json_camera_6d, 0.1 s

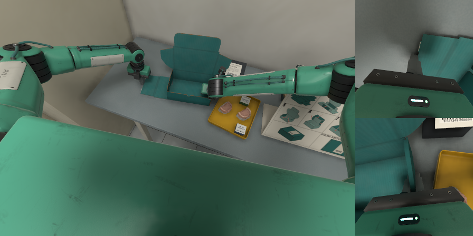R 182 -144 810, 10 -10 99, 98 17 -9, 9. L -203 -205 859, -3 44 90, 98 20 -6, 0. Base. Camera 687, 0 -45 -89
{"right": {"position": [0.182, -0.144, 0.810], "rotation": [0.162, -0.980, -0.118, 0.981, 0.172, -0.086], "gripper": 0.009}, "left": {"position": [-0.203, -0.205, 0.859], "rotation": [0.203, -0.876, 0.438, 0.979, 0.197, -0.060], "gripper": 0.000}, "base": [0.000, 0.000, 0.000]}

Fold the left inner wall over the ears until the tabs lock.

{"right": {"position": [0.181, -0.141, 0.815], "rotation": [0.158, -0.978, -0.136, 0.981, 0.171, -0.088], "gripper": 0.000}, "left": {"position": [-0.199, -0.206, 0.855], "rotation": [0.203, -0.874, 0.442, 0.979, 0.184, -0.085], "gripper": 0.000}, "base": [0.000, 0.000, 0.000]}
